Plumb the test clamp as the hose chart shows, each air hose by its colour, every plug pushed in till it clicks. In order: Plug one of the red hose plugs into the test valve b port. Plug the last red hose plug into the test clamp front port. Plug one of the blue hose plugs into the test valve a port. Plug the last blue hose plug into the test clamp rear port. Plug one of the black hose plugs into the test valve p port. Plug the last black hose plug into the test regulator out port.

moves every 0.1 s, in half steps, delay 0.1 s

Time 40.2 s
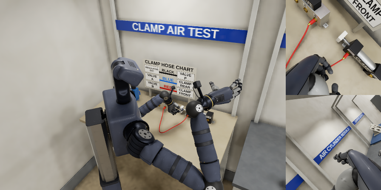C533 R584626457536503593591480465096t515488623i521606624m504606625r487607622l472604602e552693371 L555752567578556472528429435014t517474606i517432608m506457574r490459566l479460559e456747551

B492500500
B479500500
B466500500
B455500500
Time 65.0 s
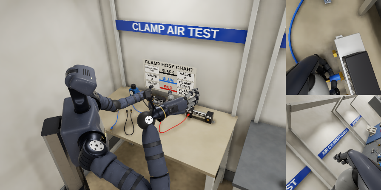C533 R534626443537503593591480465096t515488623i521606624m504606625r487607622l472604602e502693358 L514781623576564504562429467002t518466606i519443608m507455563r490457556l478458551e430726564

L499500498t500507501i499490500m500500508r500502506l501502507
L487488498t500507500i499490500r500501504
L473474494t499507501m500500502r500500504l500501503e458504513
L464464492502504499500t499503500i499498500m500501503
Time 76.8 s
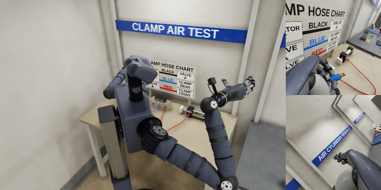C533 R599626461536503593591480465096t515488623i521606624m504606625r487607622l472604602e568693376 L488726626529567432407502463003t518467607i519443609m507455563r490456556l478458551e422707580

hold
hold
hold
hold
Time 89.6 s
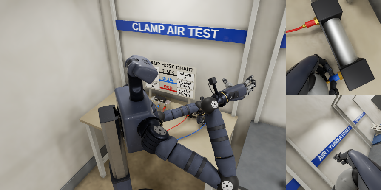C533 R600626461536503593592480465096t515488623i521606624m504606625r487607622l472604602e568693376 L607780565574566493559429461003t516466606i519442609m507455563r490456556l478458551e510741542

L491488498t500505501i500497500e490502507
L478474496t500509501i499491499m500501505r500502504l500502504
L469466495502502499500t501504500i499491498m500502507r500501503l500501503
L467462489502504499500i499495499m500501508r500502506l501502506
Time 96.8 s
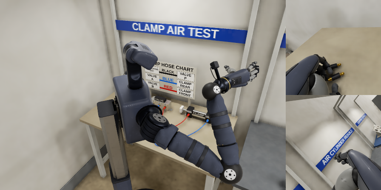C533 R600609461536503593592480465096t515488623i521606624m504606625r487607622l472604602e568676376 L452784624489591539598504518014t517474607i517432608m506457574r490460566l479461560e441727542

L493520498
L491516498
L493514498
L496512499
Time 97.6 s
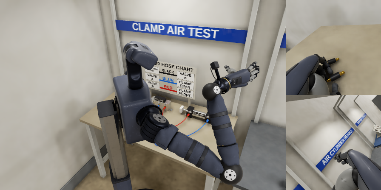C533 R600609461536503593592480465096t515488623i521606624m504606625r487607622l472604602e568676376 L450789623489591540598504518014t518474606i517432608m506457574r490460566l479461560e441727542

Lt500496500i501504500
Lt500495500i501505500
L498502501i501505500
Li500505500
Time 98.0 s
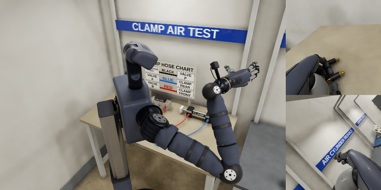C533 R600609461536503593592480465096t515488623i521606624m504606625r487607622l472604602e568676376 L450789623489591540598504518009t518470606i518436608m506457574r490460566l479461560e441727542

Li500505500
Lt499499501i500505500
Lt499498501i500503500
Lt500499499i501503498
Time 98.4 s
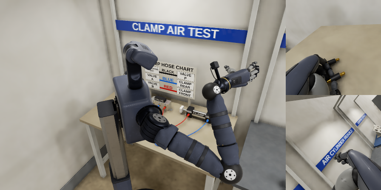C533 R600609461536503593592480465096t515488623i521606624m504606625r487607622l472604602e568676376 L450789623489591539598504518005t518468606i518441608m507457574r490460566l479461560e441727542

L500502500t501492496i502508495m500500498r500500498l500500498
Lt501487493i503513492m500500497r500500497l501500497
Lm500500497
Lt501490496i501511495m500500497r500500497l501499497
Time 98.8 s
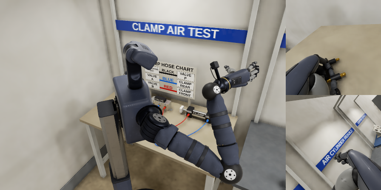C533 R600609461536503593592480465096t515488623i521606624m504606625r487607622l472604602e568676376 L450789623489591539598504518002t518466605i522442607m507457572r490460564l479461558e441727542

L500498500t500494498i497507497m500500497r500500497
Lm500500497l500500498
Lt501493497i498508496m500500497r500500497l500500498
Lm500500497l500500498
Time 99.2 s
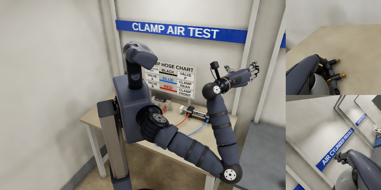C533 R600609461536503593592480465096t515488623i521606624m504606625r487607622l472604602e568676376 L450789623489591539598504518002t517466606i519442608m507456568r490460561l479460555e441727542

hold
Lm500500497r500499498l500499498
hold
L500500500
L500496500m500499499r500499499l500499499
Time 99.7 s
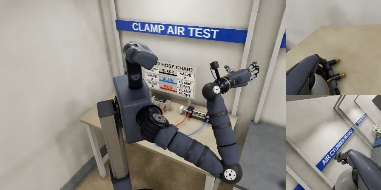C533 R600609461536503593592480465096t515488623i521606624m504606625r487607622l472604602e568676376 L450789623489591539598504518002t518466606i518442608m507456564r490459558l478459552e441727542

L500486500
L500476500e488494502
L502472499m500499499r499499499l500500499e486494502
L502470499
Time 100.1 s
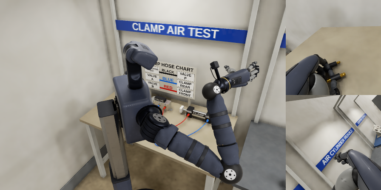C533 R600609461536503593592480465096t515488623i521606624m504606625r487607622l472604602e568676376 L450785623489591539598504518002t518466606i518442608m507455563r490458557l478458551e440727542

L500470500
L500474500
L500484500
L500494500502502499500
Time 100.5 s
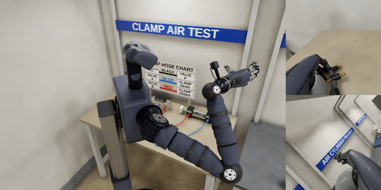C533 R600609461536503593592480465096t515488623i521606624m504606625r487607622l472604602e568676376 L450780623489591539598504518003t518466606i518442608m507455562r490458556l478458551e438726542

hold
L500502500500500500500
hold
hold
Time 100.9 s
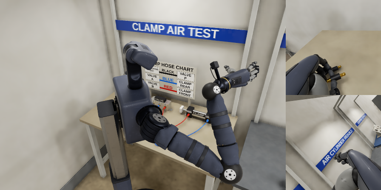C533 R600609461536503593592480465096t515488623i521606624m504606625r487607622l472604602e568676376 L450780623490591540598504517003t518466606i518442608m507455562r490458556l478458551e438726542

hold
hold
L515488495502508491500
L531474493503516482500
L545466490503524474500
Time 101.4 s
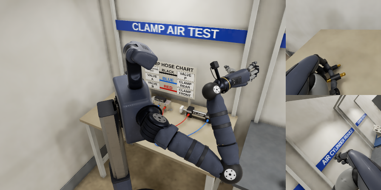C533 R600609461536503593592480465096t515488623i521606624m504606625r487607622l472604602e568676376 L453778623495591541599499513003t518466606i518442608m507455562r490458556l478458551e437726541

L557460489503530468500e469488474
L565460488502534464500e456476486
L570464491499536463500t501491496i502510494r500499500e452470500
L575470494494538460500t501490495i502512493e465478502
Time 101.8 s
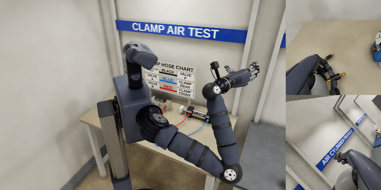C533 R600609461536503593592480465096t515488623i521606624m504606625r487607622l472604602e568676376 L467769620526588540597475491003t518466606i518442608m507455562r490458556l478458551e431723536

L578478495492538459500t501488494i503513492e480488502
L581486498490538459500t501487493i503514492e490492509
L578500501488538462500t502485492i503515490e497494518
L563522508488532468500i503516490e504498522
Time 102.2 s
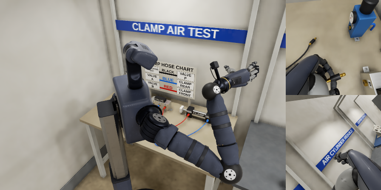C533 R600609461536503593592480465096t515488623i521606624m504606625r487607622l472604602e568676376 L485765619560577522579448468002t517466606i518442608m507455562r490457556l478458551e426720537

L546542513488524474500t502485492i503516490e509502524
L531552518490518482500
L518554519494512487500
L511550515495508491500
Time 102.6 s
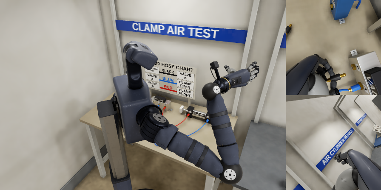C533 R600609461536503593592480465096t515488623i521606624m504606625r487607622l472604602e568676376 L495774621575566505563433461002t517466606i519443608m507455562r490457556l478458551e428720542

L508540512496506495500
L504522507497504497500
L501508502t502486493i502514492
Lt503488494i502513493r500500499
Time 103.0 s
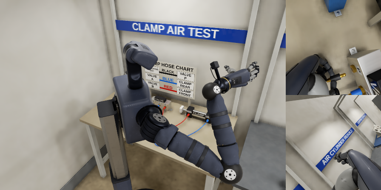C533 R600609461536503593592480465096t515488623i521606624m504606625r487607622l472604602e568676376 L497781623578563500558429460002t517466606i519443608m507455562r490457556l478458551e431721545

Lt502493497i501509496
L501500502501498502500i501508496
L508500512495494506500t501493497
L514498525490490507500
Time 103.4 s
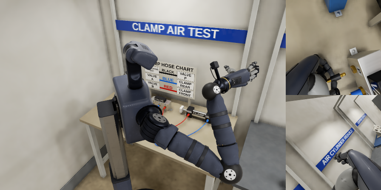C533 R600609461536503593592480465096t515488623i521606624m504606625r487607622l472604602e568676376 L497781623577564501559429461003t518466606i518442609m507455562r490457555l478458550e431721545

L514498525492492507500t501492496i502509495
L510500518t501493496
L508500512t501493497
L505498509
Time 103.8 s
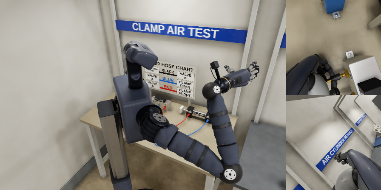C533 R600609461536503593592480465096t515488623i521606624m504606625r487607622l472604602e568676376 L500781628574567501563430467003t518466606i519442608m507455562r490457555l478458550e435722551

L504498505500500500500
Lt502491496i502510494
Lt502490495i502511493
Lt502488494i502513492
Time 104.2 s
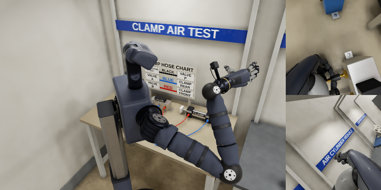C533 R600609461536503593592480465096t515488623i521606624m504606625r487607622l472604602e568676376 L500781629574567501564430468003t517466606i520442608m507455562r490457555l478458550e436722552

Lt502487493i501514491
Lt503484492i502516490
L504498505502502499500
L507498510503504497500
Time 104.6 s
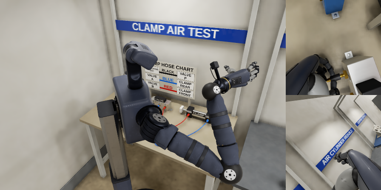C533 R600609461536503593592480465096t515488623i521606624m504606625r487607622l472604602e568676376 L500781629574567501564430467002t517466606i520442608m507455562r490457555l478458550e436722552

L511496515503504497500i502516490
L513496517
L514494519
L515496521
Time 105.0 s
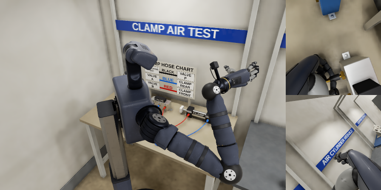C533 R600609461536503593592480465096t515488623i521606624m504606625r487607622l472604602e568676376 L501780631575566501562430466002t516465605i518442608m507455562r490457555l478458550e437722554

L517496520
L513496515502502499500
hold
hold
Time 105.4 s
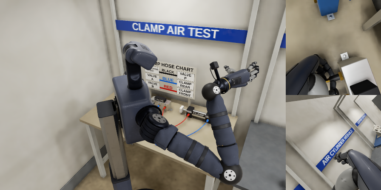C533 R600609460536503593592480465096t515488623i521606624m504606625r487607622l472604602e568676376 L501780632575566501562430465002t516465605i518442608m507455562r490457555l478458550e438722555

L506498506503504497500
L502500499505506496500
L499502496505504496500
L498504492
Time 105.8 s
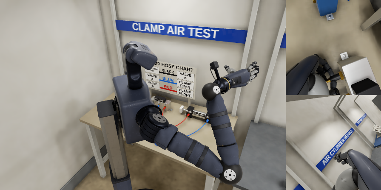C533 R600609461536503593591480465096t515488623i521606624m504606625r487607622l472604602e568676376 L501780631576565501561430462002t517466606i518443608m507455562r490457555l478458550e437722554

L498502492
L498502494t503486493i503514492
Lt502484491i503515491
hold
Lt501488494i502512494
L499502496t500496498i500504498
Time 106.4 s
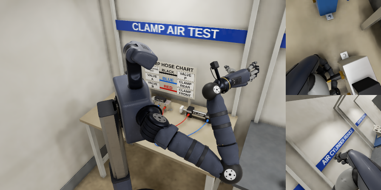C533 R600609461536503593592480465096t515488623i521606624m504606625r487607622l472604602e568676376 L501781631576565501560430461002t519466606i518443608m507455562r490457555l478458550e436722552

L499502498t500501500i500499500
L500502500t500502500i500498500
L498500501t500504501i500497500
L487486498t500504500i499497499
L474472495t499508501i499492500m500501505r500502504l500501504
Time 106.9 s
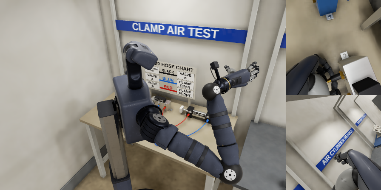C533 R600609461536503593592480465096t515488623i521606624m504606625r487607622l472604602e568676376 L501781631576565501560430462006t518469606i518440608m507455562r490457555l478458550e437722553

L462464493502498501500t499504500m500502507r500501503l500501503e463484488
L457460490506492506500m500501508r500502507l501502506
L451460490513478515500i500499500m500500506r500501504l501501503
L445462490522466525500m500500505
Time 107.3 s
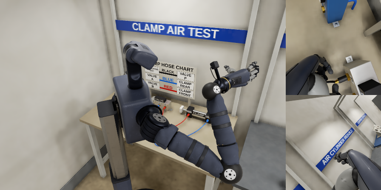C533 R600609461536503593592480465096t515488623i521606624m504606625r487607622l472604602e568676376 L493774630575566504563432462015t518474607i517432608m507457569r490459560l478460554e430719550

L443468490526458532500r500500502l500500502
L441474491524454537500r500500502
L436482490518452538500r500500502
L434490491512452540500r500500502l501500502e521514494
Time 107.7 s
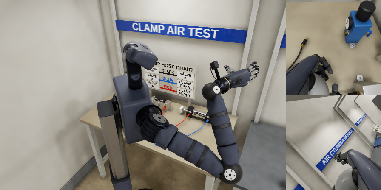C533 R600609461536503593592480465096t515488623i521606624m504606625r487607622l472604602e568676376 L480767628552578535585454474015t517474607i517432608m507457574r490460564l478461558e429721540

L428502490503450539500r500500502e526512509
L424512492495450537500e531512520
L422524490483448532500e536512529
L420532491477446526500e539510538
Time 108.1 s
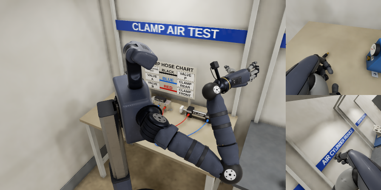C533 R600609461536503593592480465096t515488623i521606624m504606625r487607622l472604602e568676376 L463767627513586550598481507015t517474607i517432608m507457574r490460566l479461559e434724541

L422538492472448517500e536506541
L431542492469452509500
L446536493474462504500
L463526495481474499500
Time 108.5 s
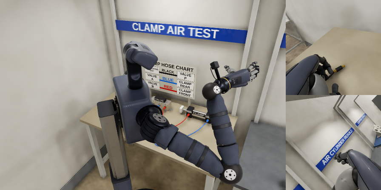C533 R600609461536503593592480465096t515488623i521606624m504606625r487607622l472604602e568676376 L445775624485594531589499545015t517474607i517432608m507457574r490460566l479461559e441725549

L480514496489486499500
hold
hold
hold
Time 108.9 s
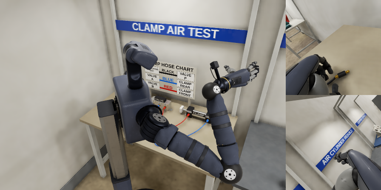C533 R600609461536503593592480465096t515488623i521606624m504606625r487607622l472604602e568676376 L440779623482596520583504556015t517474607i517432608m507457574r490460566l479461559e444725553

L480516502502502499500
L464532505
L465536502
L480530502
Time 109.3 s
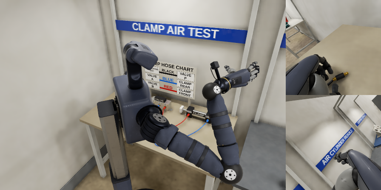C533 R600609461536503593592480465096t515488623i521606624m504606625r487607622l472604602e568676376 L436782623482596521583503555015t517474607i517432608m507457574r490460566l479461559e443725552

L492526500
L500522500
L500514500
hold
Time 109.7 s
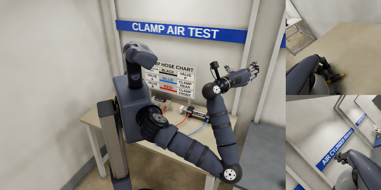C533 R600609461536503593592480465096t515488623i521606624m504606625r487607622l472604602e568676376 L433788624482596521583503555015t517474607i517432608m507457574r490460566l479461559e443725552

hold
L500500500
hold
Lt500498500i500502500
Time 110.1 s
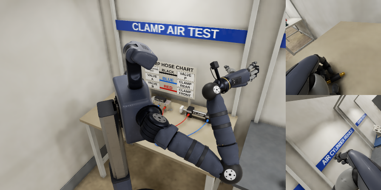C533 R600609461536503593592480465096t515488623i521606624m504606625r487607622l472604602e568676376 L433789624482596521584503555015t517474607i517432608m507457574r490460566l479461559e444725552

Lt500495500i500505500
Li501505500
Li501505500
Lt500498500i501505500
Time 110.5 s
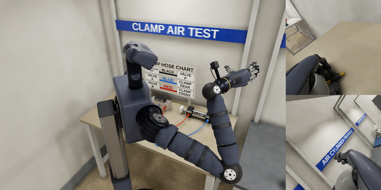C533 R600609461536503593592480465096t515488623i521606624m504606625r487607622l472604602e568676376 L433789624482596521584503555009t517470607i518436608m507457574r490460566l479461559e444725552

Li500505500
Lt500497500i500505500
Lt500501499i500501499
Lt501494497i502507496m500500499r500500499l500500499
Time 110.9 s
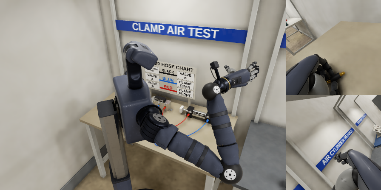C533 R600609461536503593592480465096t515488623i521606624m504606625r487607622l472604602e568676376 L433789624482596521584503555005t517469607i518441609m507457574r490460566l479461559e444725552

Lt502488493i503512492m500500497r500500497l500500497
Lt502484492i503514491m500500497
Lm500500497r500500497
Lt501485493i501515492m500500497r500500497l501499498
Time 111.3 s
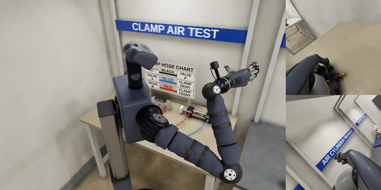C533 R600609461536503593592480465096t515488623i521606624m504606625r487607622l472604602e568676376 L433789624482596521584503555002t518467605i521443607m507456571r490460563l479461557e444725552

Lm500500497l501499498
Lm500500497r500500497l501499498
L500498500t502485492i503515491m500500497l500500498
Lm500500497r500499497l500500498
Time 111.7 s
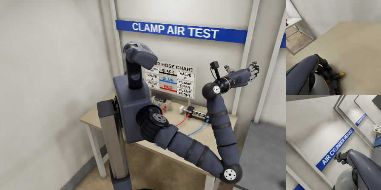C533 R600609461536503593592480465096t515488623i521606624m504606625r487607622l472604602e568676376 L433789624482596521583503555002t517466606i518443608m507456568r490460561l479460555e444725552

hold
Lm500499497r500499498l500499498
hold
hold
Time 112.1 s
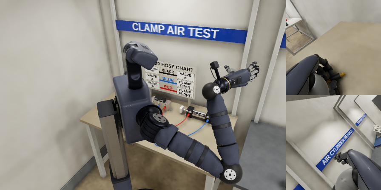C533 R600609461536503593592480465096t515488623i521606624m504606625r487607622l472604602e568676376 L433789624482596521583503555002t517466606i519443608m507456564r490459558l479459553e444725552

L500492500i503516490r499499499l500499499
L500480500
L500472500e485494498
L500470500
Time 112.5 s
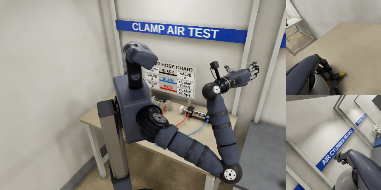C533 R600609461536503593592480465096t515488623i521606624m504606625r487607622l472604602e568676376 L433787624482596522584503555002t517466606i518443608m507455563r490458556l478458551e443725552

L498470501
L498472501
L500482500
L500492500
